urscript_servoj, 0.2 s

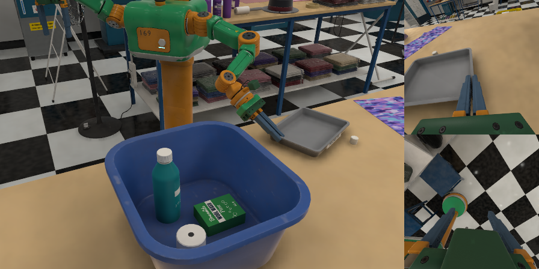R joints 143 45 -113 74 -59 115 -151, 346 -252 239, 0 0 -100, 0 -100 0, 80. L joints 76 67 -94 81 -152 78 94, 425 529 27, 26 80 -54, 91 -39 -14, 3. Torso joints 674. Camera 1315 581 553, -81 -26 -52, -31 95 1
servoj([2.4908, 0.7855, -1.9638, 1.2983, -1.0296, 2.0134, -2.6340]) # right
rq_move(0) # right
servoj([1.3191, 1.1666, -1.6324, 1.4167, -2.6549, 1.3644, 1.6332]) # left
rq_move(245) # left
set_torso([0.674])

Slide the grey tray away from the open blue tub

servoj([2.4899, 0.7838, -1.9641, 1.2976, -1.0307, 2.0123, -2.6343]) # right
servoj([1.3006, 1.2917, -1.6335, 1.5067, -2.6603, 1.3246, 1.6252]) # left
rq_move(255) # left
